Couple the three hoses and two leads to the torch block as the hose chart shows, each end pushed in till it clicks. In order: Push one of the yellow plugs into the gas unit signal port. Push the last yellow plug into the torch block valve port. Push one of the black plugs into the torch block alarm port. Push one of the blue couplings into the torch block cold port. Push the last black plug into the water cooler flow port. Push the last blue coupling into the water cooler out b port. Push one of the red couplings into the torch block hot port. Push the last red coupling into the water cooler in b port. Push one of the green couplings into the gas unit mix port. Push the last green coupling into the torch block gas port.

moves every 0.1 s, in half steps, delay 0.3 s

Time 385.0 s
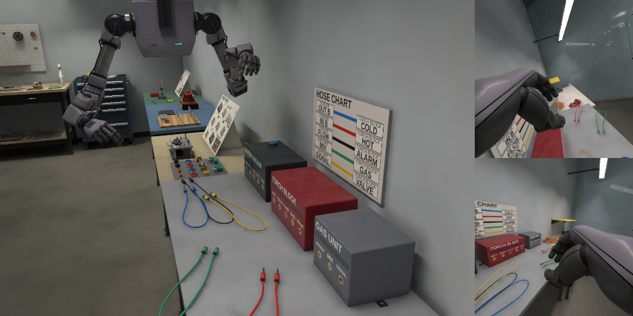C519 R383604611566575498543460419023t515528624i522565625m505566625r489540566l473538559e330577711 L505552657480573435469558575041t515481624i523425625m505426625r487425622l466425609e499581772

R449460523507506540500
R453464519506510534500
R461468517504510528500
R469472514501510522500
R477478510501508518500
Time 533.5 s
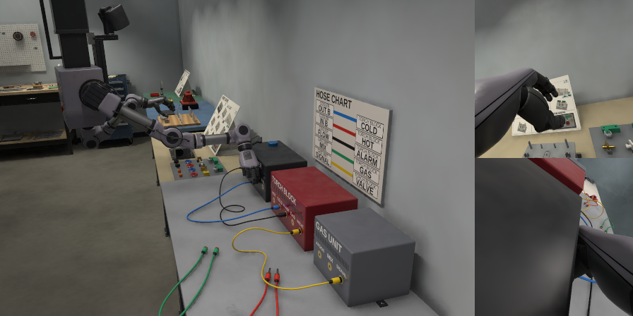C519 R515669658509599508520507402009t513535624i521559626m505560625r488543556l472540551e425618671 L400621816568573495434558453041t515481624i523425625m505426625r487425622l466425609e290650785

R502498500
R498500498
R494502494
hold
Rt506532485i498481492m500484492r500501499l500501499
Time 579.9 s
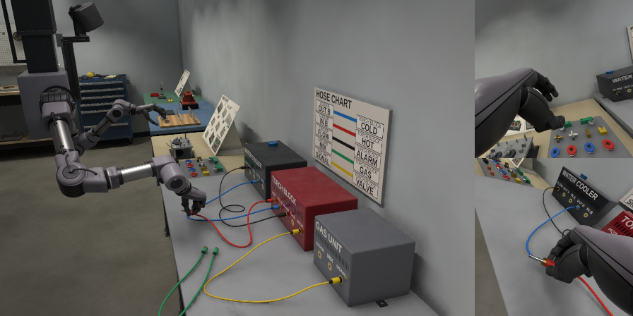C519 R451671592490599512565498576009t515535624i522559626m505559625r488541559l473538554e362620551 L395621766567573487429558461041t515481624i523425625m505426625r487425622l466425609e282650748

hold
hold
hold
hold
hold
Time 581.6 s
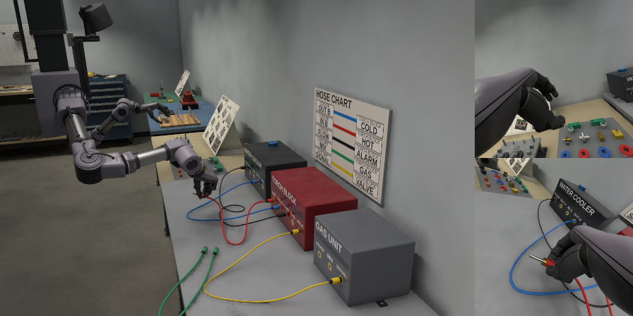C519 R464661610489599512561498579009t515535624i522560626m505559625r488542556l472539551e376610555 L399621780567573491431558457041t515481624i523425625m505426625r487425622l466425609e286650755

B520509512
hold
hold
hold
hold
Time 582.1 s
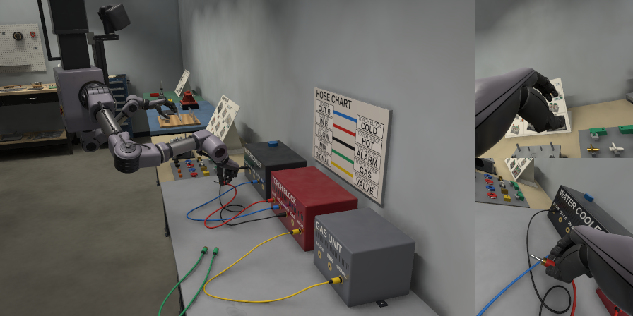C519 R482661637488599511556498583009t515535624i522560626m505559625r488542556l472539551e401610578 L404621802568573496434558453041t515481624i523425625m505426625r487425622l466425609e294649770

hold
hold
hold
R502500500500506500500
R502500500500512500500
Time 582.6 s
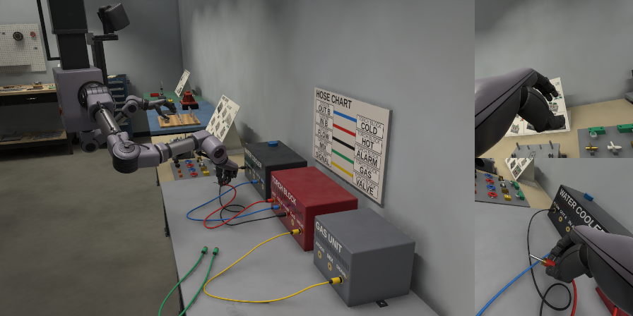C519 R481661636488599511556498583009t515535624i522560626m505559625r488542556l472539551e400610578 L404621801568573496434558453041t515481624i523425625m505426625r487425622l466425609e294650769

R504500500500522502500
R506500500500530502500
R508502501500536502500t502518494i499489496r500501499l500501500
R508502501500538500500t502520492i499487495m500492496
R508502501500538500500t503523491i499486495m500491495
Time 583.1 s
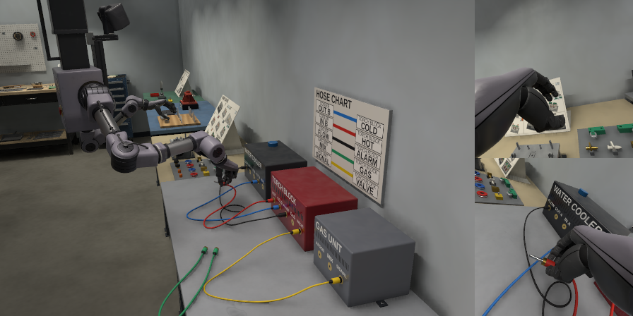C519 R482661636489599512565498576009t515535624i522560626m505559625r488542556l472539551e399609577 L404621801568573496434558453041t515481624i523425625m505426625r487425622l466425609e294650769

R508500499500540502500t503524491m500490495
R508502501500540502500
R506502502500540502500
R506502502500540502500
R508500499498538502500
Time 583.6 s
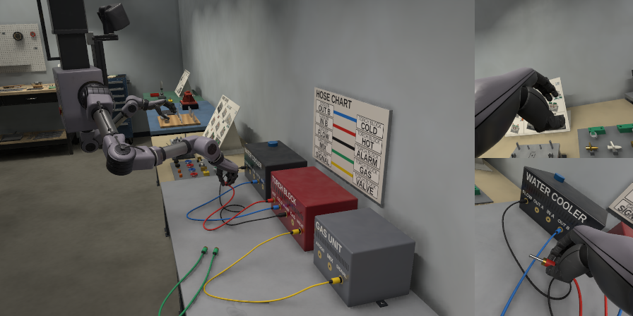C519 R484661636492598516587499549009t515535624i522559626m505558625r488543555l472540551e396611576 L404621801568573496434558453041t515481624i523425625m505426625r487425622l466425609e294650769

R508502499498538502500
R508502501500538502500
R506502502500538502500
R506500502498538502500
R508500501498538500500t503521492i499487495m500492496
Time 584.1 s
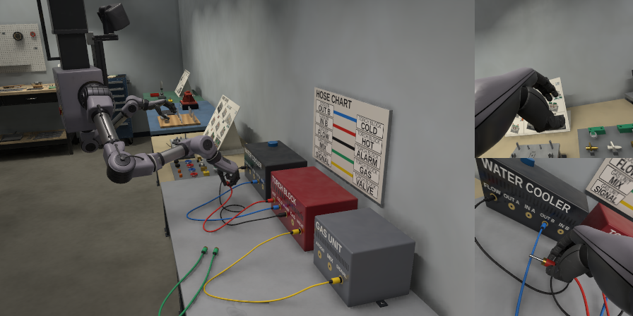C519 R486662636496598518599502512009t515535624i522559626m505558625r488543555l472540551e392624583 L404621801568573496434558453041t515481624i523425625m505426625r487425622l466425609e294650769

R508502501498540502500t503523491i499486495m500491496
R506502502498540502500
R506502502500538502500
R508502501500538502500
R508502501498538502500t502520493i499487496m500492497
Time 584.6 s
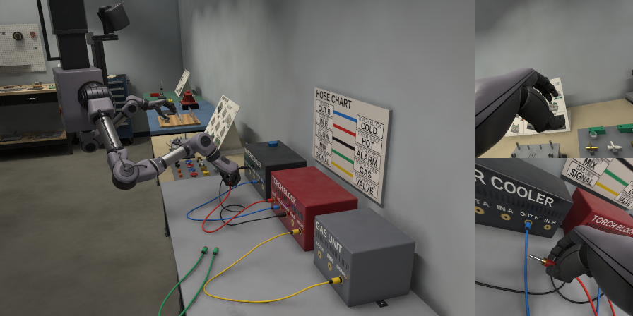C519 R488662636501598518598503480009t515535624i522559626m505558625r488543555l472540551e392633594 L404621801568573496434558453041t515481624i523425625m505426625r487425622l466425609e294650769

R508502503498540502500t503522491i499486495m500491496
R508502501498540502500t503524491i499485495m500490496
R508502501498538502500m500490495
R508500501498538502500
R508502501500538502500
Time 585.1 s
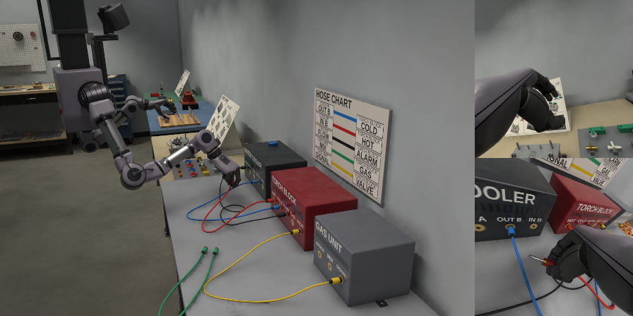C519 R490662637505598517585505448009t515535624i522559626m505559625r488543555l472540551e394641610 L404621801568573496434558453041t515481624i523425625m505426625r487425622l466425609e294650769

R508502501500540502500
R508502501498540502500t503521492i499487495m500491496
R508500503498540504500t502519494i499488496m500492497
R508500501498538502500t503521492i499487495m500491496
R510500501500538502500t502518494i499488496m500492497
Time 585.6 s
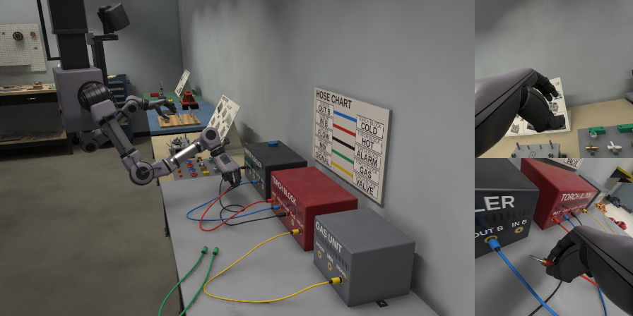C519 R492662637509598515562506421008t514535624i521559626m505558625r488543555l472540551e399644624 L404621801568573496434558453041t515481624i523425625m505426625r487425622l466425609e294650769

R508502501500540502500
R508502501498540502500
R510506503498534502500
R514510503500528502500m500492496
R518520505500518502500
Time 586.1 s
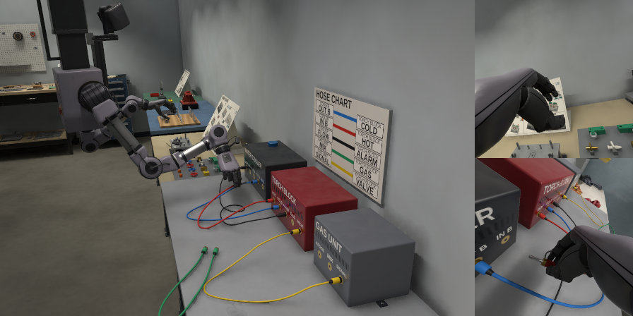C519 R495663637512599511530507405009t514535625i521559626m505559626r488543555l472540551e406642636 L404621801568573496434558453041t515481624i523425625m505426625r487425622l466425609e294650769

R522526505500510500500
R518524505
R512516503t503521493i499487496m500491496
R506508502t503519494i499488496m500492497
R502502500500500500500
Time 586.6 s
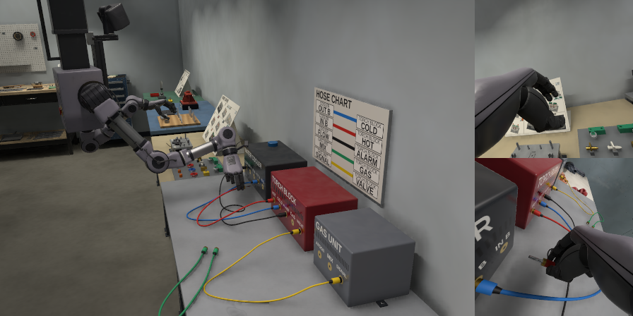C519 R499668638512599508512507401009t514535625i521559626m505558625r488543555l472540551e412637644 L404621801568573496434558453041t515481624i523425625m505426625r487425622l466425609e294650769

hold
hold
R500500500
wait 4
R498500500
hold
hold
hold
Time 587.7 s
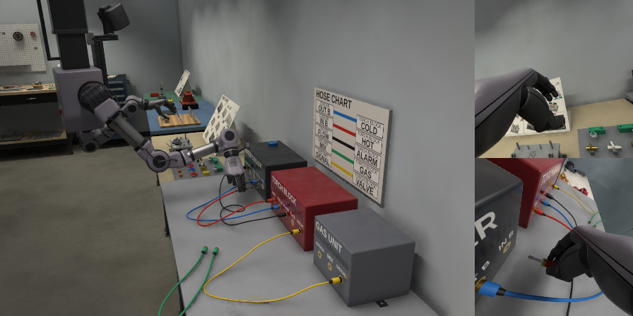C519 R500669638512599508512507401009t514535625i521559627m505558626r488543555l472540551e412637644 L404621801568573496434558453041t515481624i523425625m505426625r487425622l466425609e294650769

R510500503
R520498505500502502500
R531498508498504502500
R537498510498504502500
R535500510500504502500
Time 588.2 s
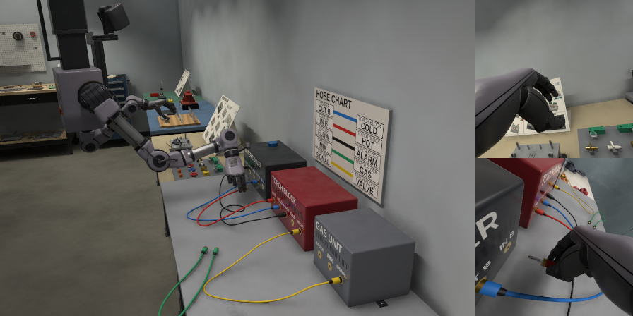C519 R501669638512599508512507401009t514535625i521559627m505558626r488543555l472540551e413637644 L404621801568573496434558453041t515481624i523425625m505426625r487425622l466425609e294650769

R531498508t503521493i499487496m500491496
R522498507t503519493
R516500505
R510502503t503520493
R508500501
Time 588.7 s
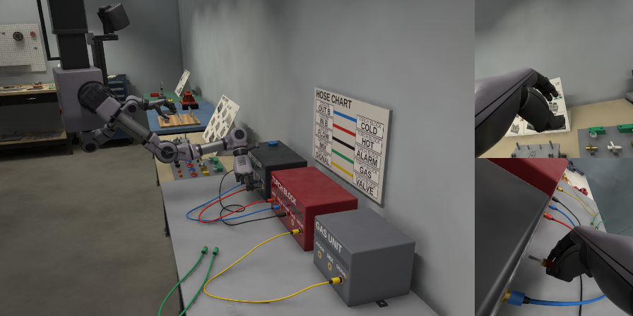C519 R510669640511599508509507401009t514535625i521559627m505559626r488543555l472540551e421629650 L404621801568573496434558453041t515481624i523425625m505426625r487425622l466425609e294650769

hold
R502500500
hold
hold
hold
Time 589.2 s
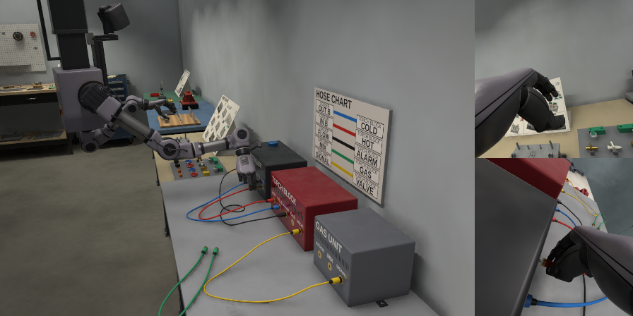C519 R512669641511599508509507401009t514535625i521559627m505558626r488543555l472540551e423626652 L404621801568573496434558453041t515481624i523425625m505426625r487425622l466425609e294650769

hold
R506498502t504527489i499483493m500487494r500500501
R512498505t505532486i498481492m500485493
R516498507
R516498507t505533485m500485492
R516496507500500500500t505535484i498480492r500500499
R521494509t506538481i498478490m500482490
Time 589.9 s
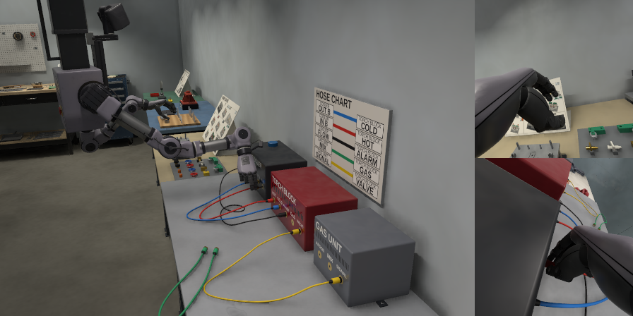C519 R513669641511599508509507401008t514535625i521558627m505558626r488543556l472540551e424625652 L404621801568573496434558453041t515481624i523425625m505426625r487425622l466425609e294650769

R521496509t507541478i498476489m500481489
R521496509t508543476i498474488m500479488
R525494512
R527494514
R523494513
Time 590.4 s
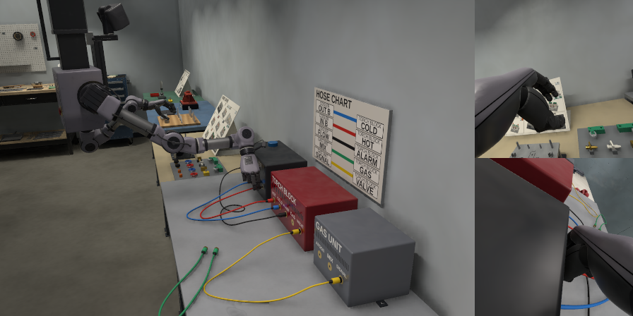C519 R516669642509599507508506401007t512536625i521558627m505558626r488543555l472540551e428619655 L403621801568574496434558453041t515481624i523425625m505426625r487425622l466425609e294650769

hold
hold
R511494507
R506496506
R502498502
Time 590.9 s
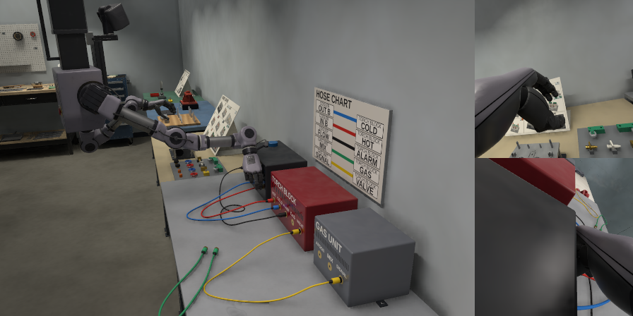C519 R518669643509599507508506401007t512536624i521558627m505558626r488543555l472540551e431615657 L403621801568574496434558453041t515481624i523425625m505426625r487425622l466425609e294650769

R498500500
R494502498
R494502498
R494502498
hold
